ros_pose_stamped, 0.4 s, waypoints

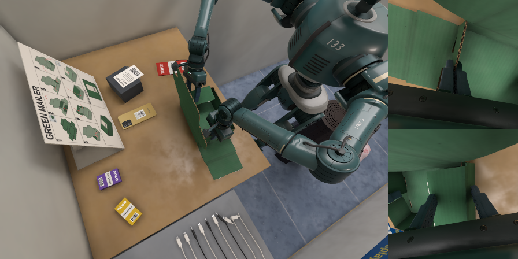R 513 -86 79, 19 40 -90, 18 -91 -37, 60. L 489 115 49, 12 2 -99, 14 -99 0, 3. Base. Camera 709 345 766, -20 -36 -91, -94 33 7
right_pose: {position: {x: 0.5126, y: -0.0856, z: 0.0794}, orientation: {x: -0.972, y: -0.069, z: -0.111, w: 0.197}}
right_gripper: {position: 0.0603}
left_pose: {position: {x: 0.4892, y: 0.1152, z: 0.0492}, orientation: {x: -0.996, y: -0.070, z: -0.062, w: 0.005}}
left_gripper: {position: 0.0025}
base: {forward: 0.0000, left: 0.0000, turn_left: 0.000}

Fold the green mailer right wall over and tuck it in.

right_pose: {position: {x: 0.5094, y: -0.0850, z: 0.0737}, orientation: {x: -0.986, y: -0.041, z: -0.129, w: 0.096}}
right_gripper: {position: 0.0561}
left_pose: {position: {x: 0.4894, y: 0.1149, z: 0.0475}, orientation: {x: -0.996, y: -0.068, z: -0.061, w: 0.003}}
left_gripper: {position: 0.0033}
